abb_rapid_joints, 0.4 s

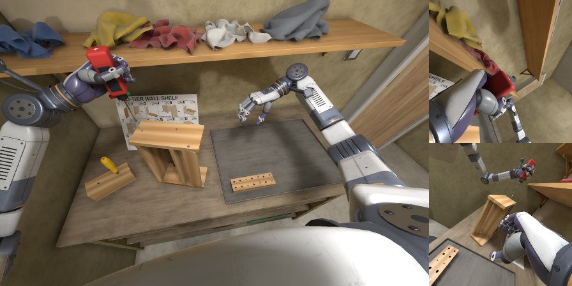R joints 46 45 -27 74 115 -99 -66, 521 -266 310, -20 39 -90, 2 92 39, 61, tips 15 9 125, 21 85 125, 4 85 125, -13 85 122, -27 87 109. L joints 38 42 -22 107 120 -39 41, 538 104 554, -24 -96 13, -97 23 -10, 0, tips 18 -40 119, 20 -53 120, 6 -43 118, -12 -42 111, -28 -61 110. Torso joints 872. Base. Head -14 52. Camera 123 -18 737, 60 -15 -79, -24 -97 0
T_ROB_R: MoveAbsJ [45.7,44.8,-27.4,73.6,114.8,-99.5,-65.8], vmax, fine, tool0;
T_ROB_R: g_MoveTo 61.1;
T_ROB_R: Set_thumb [14.9,9.0,124.9];
T_ROB_R: Set_index [21.2,85.0,125.5];
T_ROB_R: Set_middle [3.6,85.2,125.3];
T_ROB_R: Set_ring [-12.7,85.4,122.0];
T_ROB_R: Set_little [-27.4,87.4,108.9];
T_ROB_L: MoveAbsJ [38.1,42.2,-21.5,107.0,120.0,-38.8,40.9], vmax, fine, tool0;
T_ROB_L: g_MoveTo 0.0;
T_ROB_L: Set_thumb [18.4,-40.2,119.0];
T_ROB_L: Set_index [20.4,-53.3,120.2];
T_ROB_L: Set_middle [5.7,-42.8,118.0];
T_ROB_L: Set_ring [-11.5,-42.2,111.0];
T_ROB_L: Set_little [-27.6,-61.1,109.8];
Set_torso [872.1];
Set_base [0.0,0.0,0.0];
Set_head [-13.9,52.1];

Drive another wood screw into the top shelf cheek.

T_ROB_R: MoveAbsJ [45.7,44.8,-27.3,73.7,114.8,-99.5,-65.8], vmax, fine, tool0;
T_ROB_R: g_MoveTo 60.9;
T_ROB_R: Set_thumb [15.0,9.3,124.9];
T_ROB_R: Set_middle [3.6,85.1,125.3];
T_ROB_R: Set_ring [-12.8,85.6,122.0];
T_ROB_R: Set_little [-28.1,86.9,109.3];
T_ROB_L: MoveAbsJ [37.4,42.1,-21.4,107.3,119.8,-38.8,40.3], vmax, fine, tool0;
T_ROB_L: Set_thumb [20.2,-79.0,93.8];
T_ROB_L: Set_index [20.0,-34.0,111.9];
T_ROB_L: Set_middle [5.4,-40.5,116.9];
T_ROB_L: Set_ring [-11.2,-40.5,109.8];
T_ROB_L: Set_little [-22.6,-56.6,108.8];
Set_base [0.1,0.1,0.0];
Set_head [-13.8,52.0];
